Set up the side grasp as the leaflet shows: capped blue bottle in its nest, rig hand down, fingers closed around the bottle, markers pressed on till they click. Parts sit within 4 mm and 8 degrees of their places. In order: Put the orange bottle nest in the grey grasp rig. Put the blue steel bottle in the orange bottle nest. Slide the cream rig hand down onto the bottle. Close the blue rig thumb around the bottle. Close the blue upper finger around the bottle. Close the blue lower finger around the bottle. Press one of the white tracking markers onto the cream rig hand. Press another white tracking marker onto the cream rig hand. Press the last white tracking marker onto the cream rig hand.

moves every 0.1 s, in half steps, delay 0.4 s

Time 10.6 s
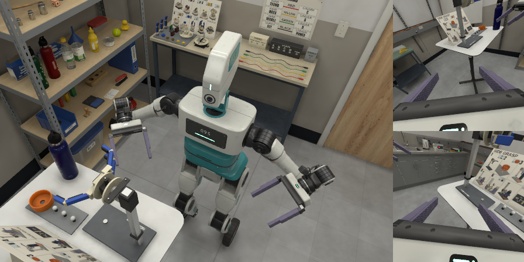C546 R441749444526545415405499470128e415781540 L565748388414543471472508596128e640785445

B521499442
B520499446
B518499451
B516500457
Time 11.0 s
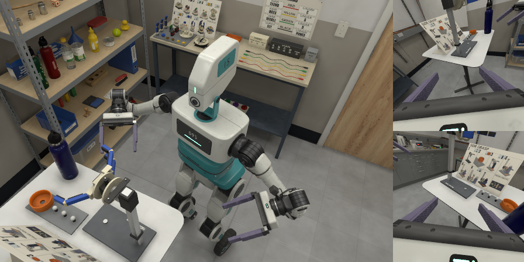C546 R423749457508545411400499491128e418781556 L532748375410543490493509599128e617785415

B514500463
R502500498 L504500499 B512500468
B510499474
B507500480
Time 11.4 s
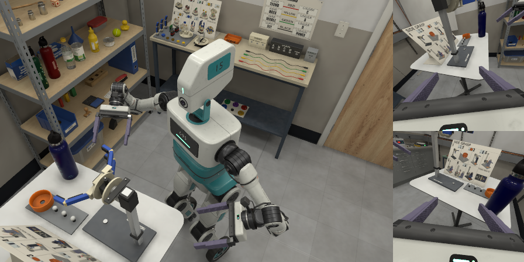C546 R411749468494545411400499507128e423781568 L507748370410543505509509599128e595785395

B505500487
B503500493
R500500498 L502500500
hold
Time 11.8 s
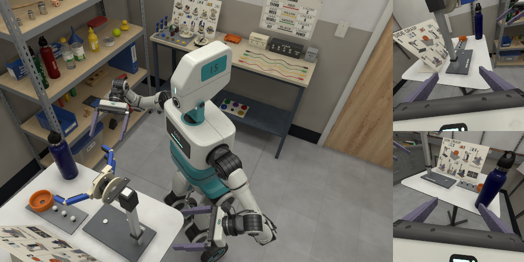C546 R406749475486545412401499516128e427781574 L492748369410543513518509598128e581785385

hold
hold
hold
R495498483502504500484
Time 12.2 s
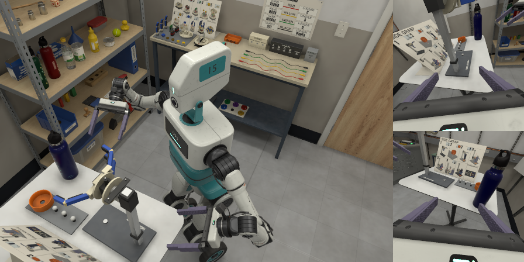C546 R405749477484545412402499517128e428781576 L489748369411543514520509598128e577785383

R490496461506510499500
R487494443510514497500
R484494434510518497500e431434462
R480494424510520497500e422458413
R480494412510522497500e422468372
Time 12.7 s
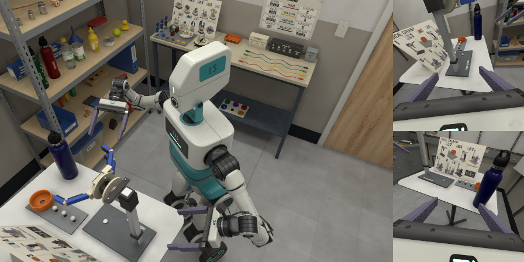C546 R404749475483546413402499519128e426779576 L489748369411543514520509598128e577786383

R483498403511526494500
R486504399511530494500
R483512401510532497500
R473518405508534497500
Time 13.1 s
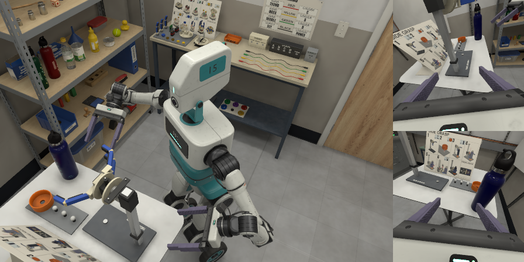C546 R401748461474553419405500531112e412766567 L489748369411543514520509598128e577785383

R460524411507534495500e494466396
R449528417505534495500e496456424
R438530425503536495500e502460433
R431532432503536495500e506458434
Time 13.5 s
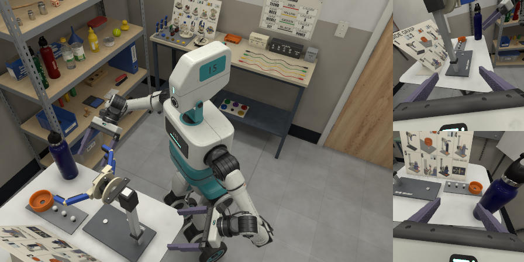C546 R397749440460561432414500551112e401759536 L489748369411543514520509598128e577785383

R424534441503534495500e511468438
R418534454501534496500
R415536471501534496500
R415536487501532496500e513486464
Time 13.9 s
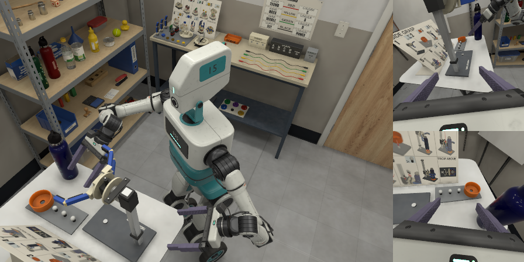C546 R386755422446566448430500571112e400750517 L489748369411543514520509598128e577785383

R425528499500526498500e505480483
R444520507500518498500e503486491
R467512507500510500500e501496496
R486506502
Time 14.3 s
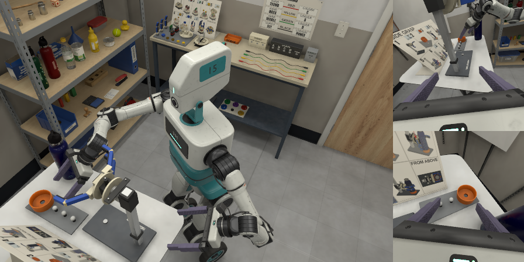C546 R369762412437570465451500587112e403745504 L489748369411543514520509598128e577785383

R496502501498502500500
hold
R500500500500500500500
R497506496
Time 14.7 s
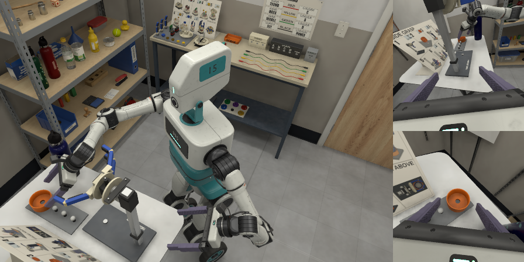C546 R356767413434571475464500593112e404742501 L489748369411543514520509598128e577786383

R489516492
R480526489
R474530486
R474530488
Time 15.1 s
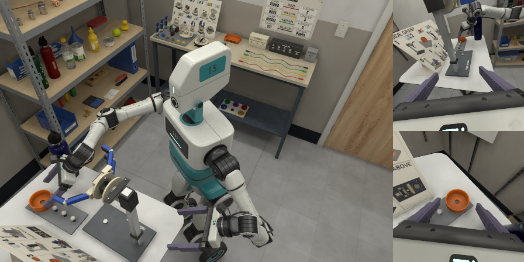C546 R356767413434571475465500594112e404743501 L489748369411543514520509598128e577786383

R476526491
R483520495
R487514494
R491508495
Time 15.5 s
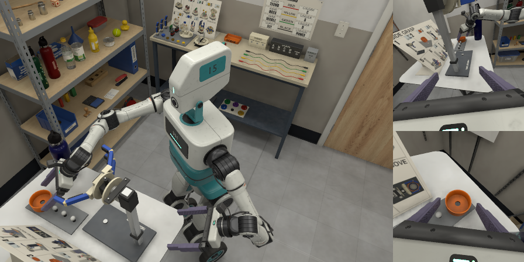C546 R352772411434571475465500594112e405744499 L489748369411543514520509598128e577786383

hold
hold
R500500502500500500460
R498502500500500500460
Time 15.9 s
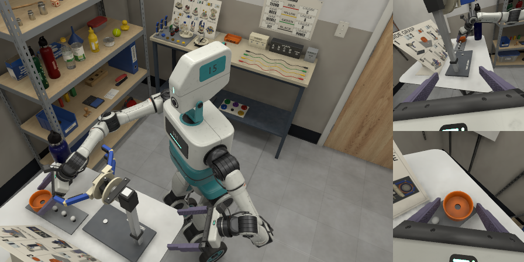C546 R347777409434571475465500594112e406745498 L489748369411543514520509598128e577786383

R498500500500500500460
R500500500
R502498500500500500460
R500500500500500500460
R500498500500500500490
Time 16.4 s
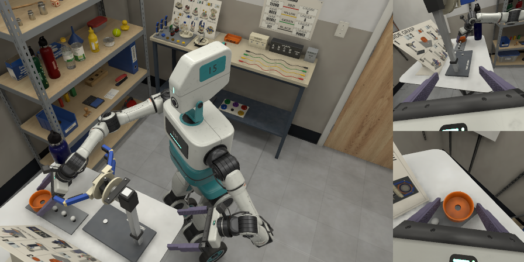C546 R347777409434571475465500594112e406746498 L489748369411543514520509598128e577786383

R500486500500500500490
R500472500500500500490
R500466500
R500466500
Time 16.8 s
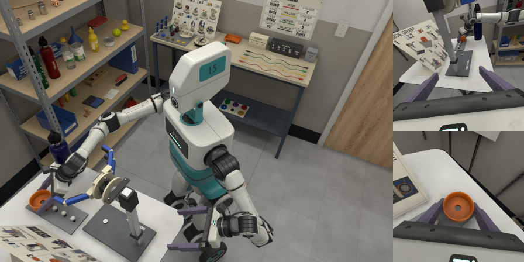C546 R347777409434571475465500594087e406746497 L489748369411543514520509598128e577786383

R500476500
hold
hold
hold
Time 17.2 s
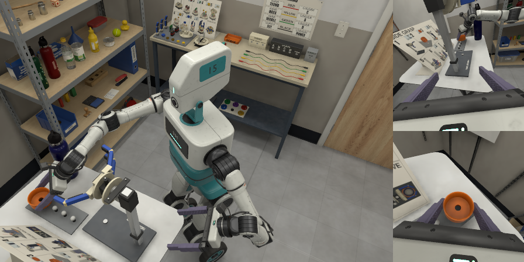C546 R347772409434571475465500594087e406743497 L489748369411543514520509598128e577786383

hold
R507482495500496500500
R516466487500490500500
R531460475500480500500
R545468465500470500500
R551478464500466500500
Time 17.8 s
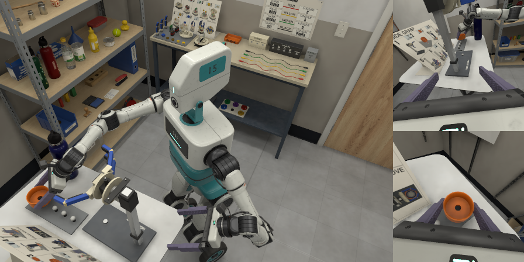C546 R347770409434571475465500594087e406741497 L489748369411543514520509598128e577786383

R552486470500464500500
R553492474500464500500
R553496476500464500500
R553498476500464500500
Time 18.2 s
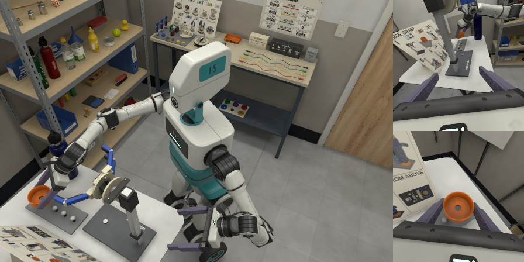C546 R353763404438571466452500588087e406739497 L489748369411543514520509598128e577786383

R553498478500464500500
R554496480500464498500
R556498481500464498500
R558500483500464500500
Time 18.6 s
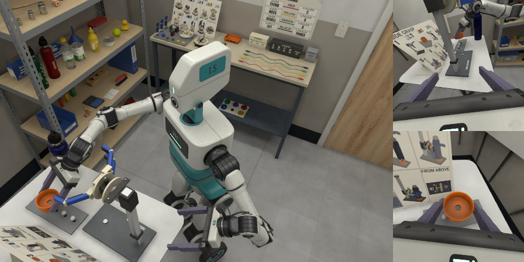C546 R365760398449571451430499571087e404740501 L489748369411543514520509598128e577786383

R558500485500464500500
R559502487500464500500
R559506489500464500500
R561508489500464498500
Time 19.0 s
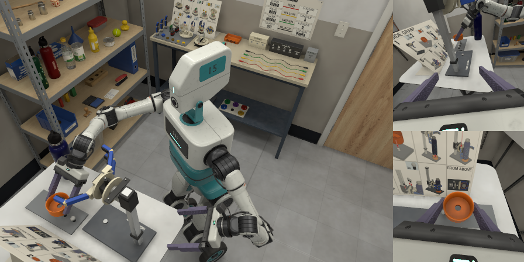C546 R377760393465571439413500550087e403742503 L489748369411543514520509598128e577786383

R563510490500464498500
R565512490500464500500
R566514492500464500500
R564516494500464500500
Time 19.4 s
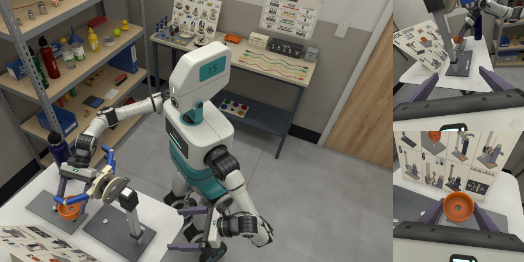C546 R390761390482571432403499524087e403744505 L489748369411543514520509598128e577786383

R564520494500464500500
R564526494500464500500
R560530495500466500500
R544530497500476500500
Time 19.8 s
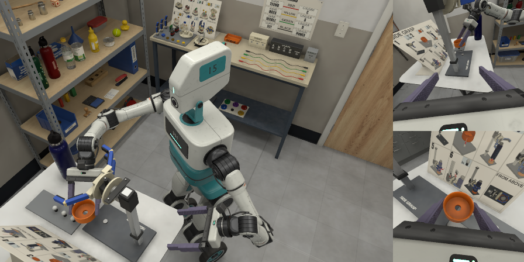C546 R404763388502571429400500497087e403747504 L489748369411543514520509598128e577786383

R526530498500486498500
R512518498
hold
hold
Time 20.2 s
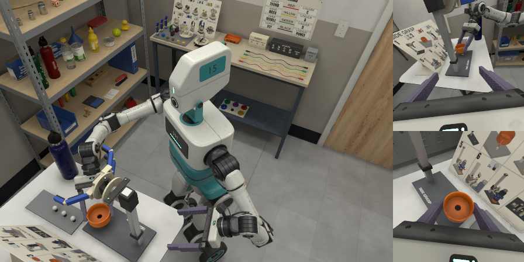C546 R417769387520571432404499471087e405751502 L489748369411543514520509598128e577786383

hold
R498502500
R498506498
R498508498
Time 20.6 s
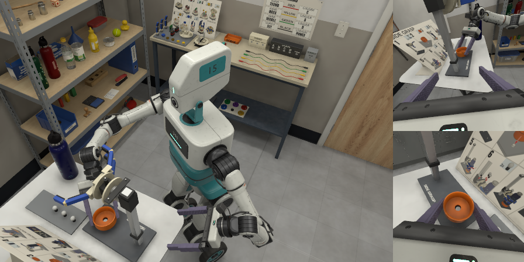C546 R421773387525570434406500465087e406754501 L489748369411543514520509598128e577786383

R500508500
R500508500
R498508500
hold
R500500500
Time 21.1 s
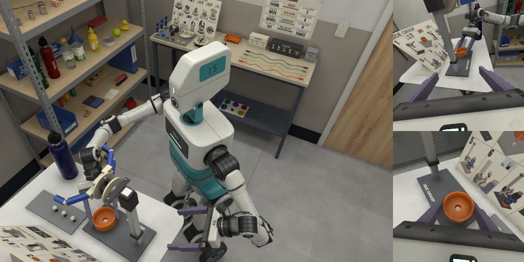C546 R421774387525570433406500465087e406754501 L489748369411543514520509598128e577786383

hold
hold
R500502500
R500506500500500500521
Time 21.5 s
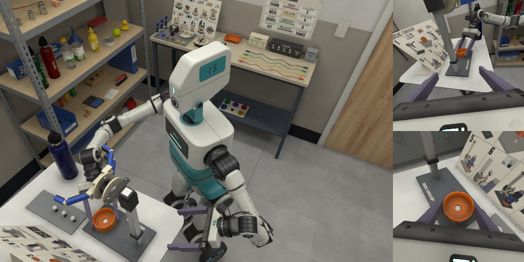C546 R420775387525570433406500465087e406755501 L489748369411543514520509598128e577786383

hold
hold
hold
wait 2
R500498502
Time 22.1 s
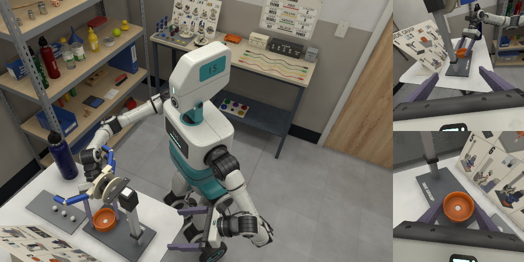C546 R421776387525570433406500465087e406755502 L489748369411543514520509598128e577786383

R496486513
R490470528
R485456545
R479448558500502500503
R473458577498510498500
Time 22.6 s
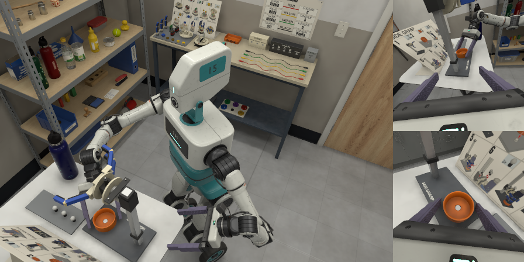C546 R420776387525570434406500465108e406756502 L489748369411543514520509598128e577786383

R470474592493520497500e482518594
R467488598491526497500
R467496600491528497500
R467502600491530497500
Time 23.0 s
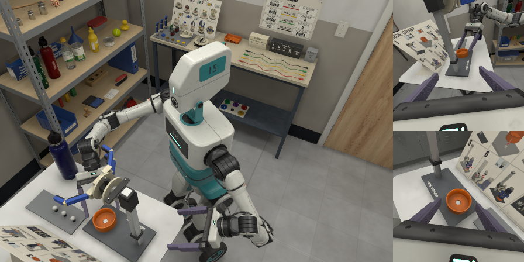C546 R417767396524570433406500466108e403753509 L489748369411543514520509598128e577786383

R467504600492532499500
R467504602492532499500
R467504602492532499500
R463504601492534499500
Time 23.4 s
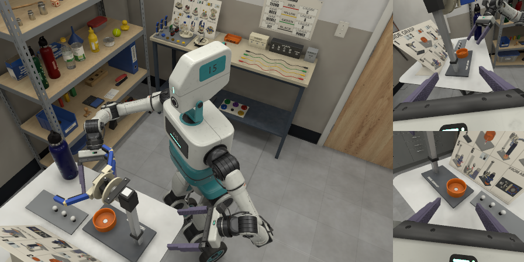C546 R410763417512566426401499484111e400757532 L489748369411543514520509598128e577786383

R456504596492536501500
R442504584492534501500
R428504572492532503500
R415504554492530503500
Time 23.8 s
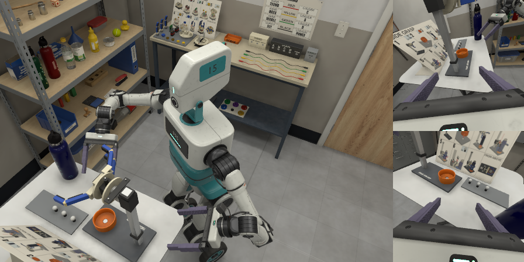C546 R403764439493560420400500508111e405758559 L489748369411543514520509598128e577786383

R413502538492528503500
R427500523494520503500
R451500514496512503500
R475502508498508502500
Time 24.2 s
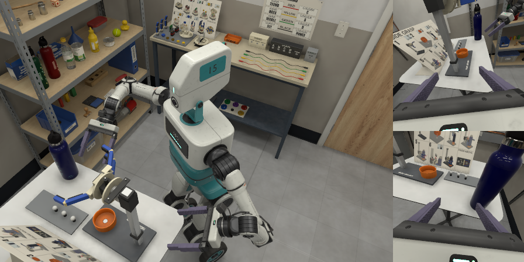C546 R390765458471555421406500534111e417752581 L489748369411542514520509598128e577786383

hold
hold
hold
R491500481
